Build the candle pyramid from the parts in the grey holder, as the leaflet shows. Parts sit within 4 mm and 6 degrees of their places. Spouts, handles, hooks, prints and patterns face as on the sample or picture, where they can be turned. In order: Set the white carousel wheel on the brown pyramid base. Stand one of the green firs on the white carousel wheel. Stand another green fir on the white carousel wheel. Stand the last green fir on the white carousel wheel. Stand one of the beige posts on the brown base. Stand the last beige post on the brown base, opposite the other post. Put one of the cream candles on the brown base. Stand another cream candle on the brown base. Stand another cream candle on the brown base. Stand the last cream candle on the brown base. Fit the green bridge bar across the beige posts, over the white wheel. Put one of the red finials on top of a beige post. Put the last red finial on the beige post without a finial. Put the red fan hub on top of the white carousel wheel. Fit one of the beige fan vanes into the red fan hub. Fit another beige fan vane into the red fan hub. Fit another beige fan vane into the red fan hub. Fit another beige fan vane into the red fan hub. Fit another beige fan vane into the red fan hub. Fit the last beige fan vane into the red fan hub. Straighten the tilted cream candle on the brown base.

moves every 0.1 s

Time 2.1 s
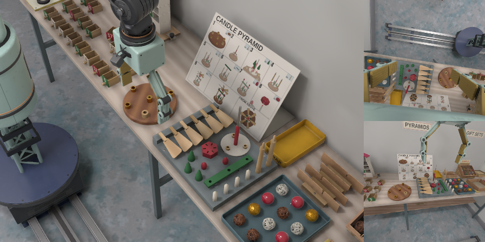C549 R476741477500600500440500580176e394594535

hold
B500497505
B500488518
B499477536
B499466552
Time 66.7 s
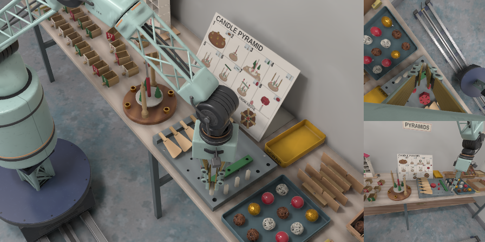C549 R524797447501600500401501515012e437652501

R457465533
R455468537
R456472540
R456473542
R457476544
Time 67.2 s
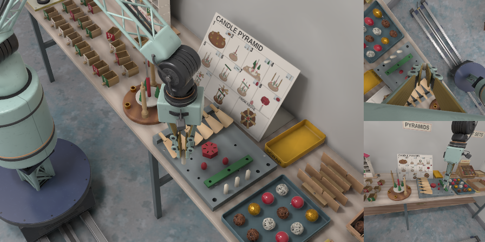C549 R501780466503600499401503515012e416628517

R458478546
R461479549
R462481551
R464483553
R466485554
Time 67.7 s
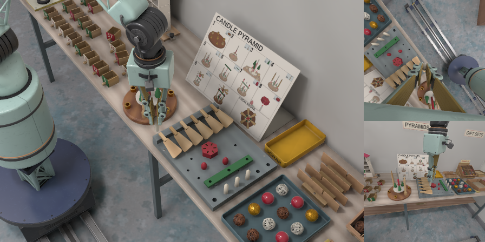C549 R480770492502600498401502516012e395613535

R469487557
R471490558
R474493560
R476496561
R479500563
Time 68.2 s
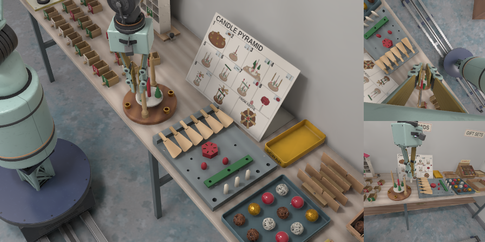C549 R466765519502600498401502516012e378604552

R481505563
R484511563
R487517562
R491527559
R493536554
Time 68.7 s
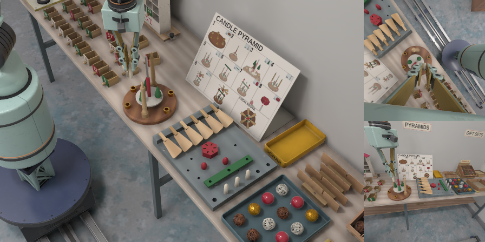C549 R457772554501600497401501516012e374603563

R496547544
R497552533
R499549519
R500539509
R501526503
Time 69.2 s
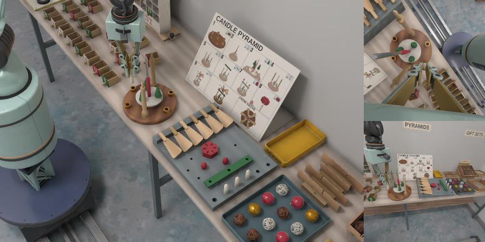C549 R455794569499600499401500515012e395609568

R501516501
R500507500
R500504500
hold
hold
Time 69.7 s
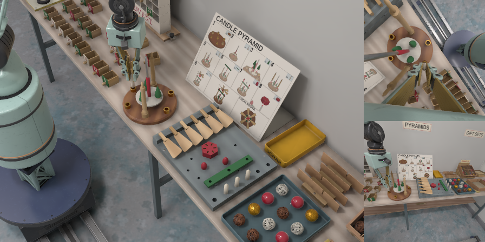C549 R455800569500600500401500515012e399611567

hold
R501501500
R501502500
R501503500
R500504500
R500504500
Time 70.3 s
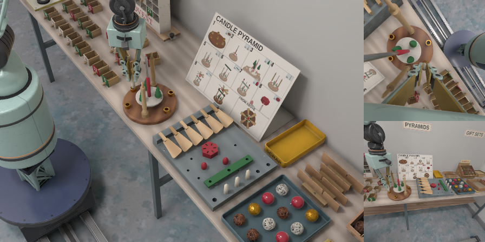C549 R455801569500600500401500515012e401612567

R500505500
R500508500
R500511500
R500515500
R501518500
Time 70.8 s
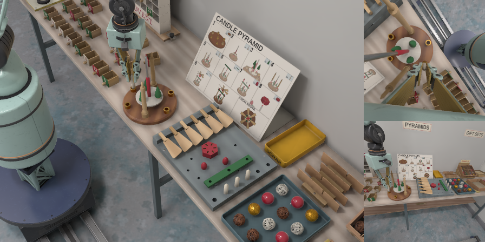C549 R455802569500600500401500515013e401612567

R501520500
R501520500
R501518500
hold
R500509500
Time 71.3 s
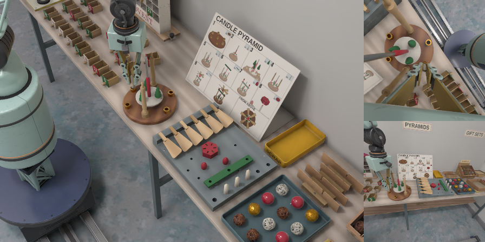C549 R455805569500600500401500515012e405614568

R500503500
R500502500
hold
hold
R500500500
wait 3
R500500500500500500511
hold
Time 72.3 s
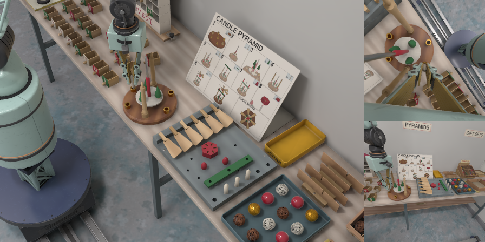C549 R455805569500600500401500515012e404614568

hold
hold
hold
hold
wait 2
R500489499
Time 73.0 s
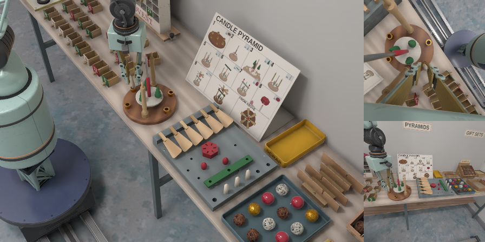C549 R455805569500600500401500515023e404614568

R499475495
R497460484
R496454470
R495454456
R495460447
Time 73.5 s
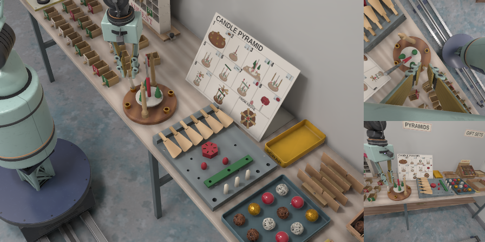C549 R454788560501600501401501515023e384605562

R497468441
R498473437
R503478434
R506481434
R510485434
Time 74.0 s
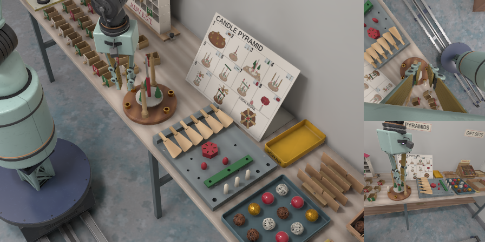C549 R454771526501600503401501515023e375604552

R514488434
R521493434
R526495435
R532499438
R537501442
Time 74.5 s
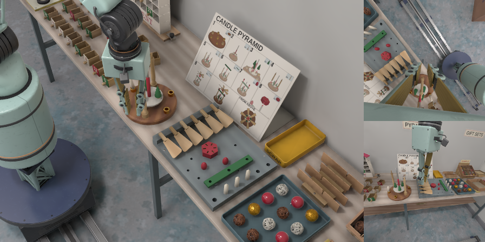C549 R466767493500600503401500515023e386609537

R543505446
R548508450
R552512454
R555515459497500499500
R557518464
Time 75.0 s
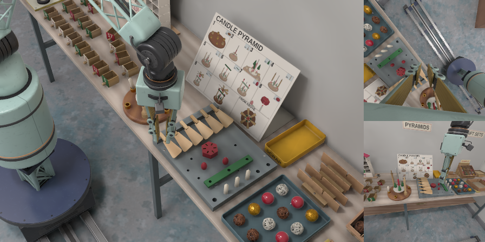C549 R491771468498600502401498515023e408623520

R559521468
R560525472
R560529476
R558534480
R555539483
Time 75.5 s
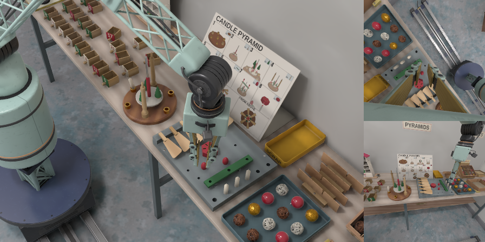C549 R521783455497600501401497515023e433645507

R548547487
R539552491
R524547495
R512536498
R504524499
